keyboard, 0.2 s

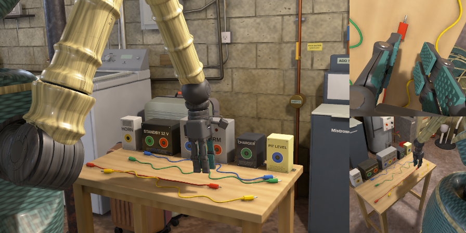R 71 429 1205, 7 100 -6, -50 -1 -87, 30. Camera 507, -1 22 98, 100 5 0

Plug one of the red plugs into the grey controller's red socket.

> d4 f21 w6 x1
